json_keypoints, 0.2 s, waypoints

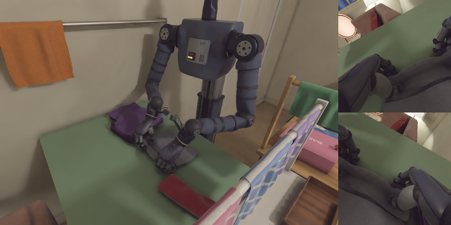R 455 -28 824, 3 24 -97, 99 -15 -1, 22, tips 16 30 124, 21 66 125, 4 67 125, -13 67 122, -28 69 110. L 484 110 823, -4 -24 -97, -99 15 0, 25, tips 15 -27 124, 21 -67 125, 4 -67 125, -13 -67 122, -27 -69 110. Base. Camera 905 490 1441, -65 -55 -53, -66 75 3
{"right": {"points": [451.3, -56.8, 940.3, 434.4, -24.4, 824.0, 475.9, -30.9, 823.8], "thumb": [15.5, 29.7, 123.5], "index": [20.8, 66.4, 125.2], "middle": [3.9, 66.9, 125.0], "ring": [-12.5, 66.7, 121.5], "little": [-27.6, 68.8, 109.6]}, "left": {"points": [488.4, 138.9, 939.7, 461.1, 113.8, 823.4, 506.0, 106.8, 823.2], "thumb": [15.3, -26.7, 124.4], "index": [20.8, -67.0, 125.0], "middle": [3.9, -67.3, 125.0], "ring": [-12.7, -67.2, 121.8], "little": [-27.5, -69.2, 109.6]}, "base": [0.0, 0.0, 0.000]}

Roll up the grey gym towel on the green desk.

{"right": {"points": [442.4, -54.7, 941.9, 440.4, -25.2, 824.9, 465.1, -29.0, 826.2], "thumb": [17.0, 45.7, 119.5], "index": [20.9, 58.8, 123.2], "middle": [3.9, 63.9, 124.0], "ring": [-12.5, 62.2, 121.5], "little": [-27.5, 64.8, 109.6]}, "left": {"points": [479.3, 140.3, 942.1, 469.4, 112.7, 825.2, 491.9, 109.1, 826.4], "thumb": [16.8, -47.9, 117.8], "index": [20.8, -58.0, 122.5], "middle": [3.9, -62.8, 123.5], "ring": [-12.7, -63.4, 121.8], "little": [-27.5, -65.2, 109.6]}}
